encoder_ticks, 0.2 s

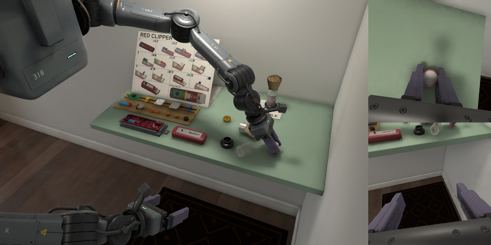R joints 41 50 -61 90 -41 17 -151, 517 -137 64, 21 82 -53, 98 -15 14, 94. L joints 78 25 -108 55 -37 -15 -58, 736 250 32, 55 2 -83, 5 -100 0, 24. Torso joints 546. Camera 802 -512 732, -39 68 -62, 90 44 -8
2511,2622,1356,3074,1586,2237,325,94,2934,2337,823,2674,1628,1877,1389,24,546

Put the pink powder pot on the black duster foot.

2510,2622,1356,3074,1586,2237,325,94,2953,2367,828,2729,1611,1862,1397,20,546
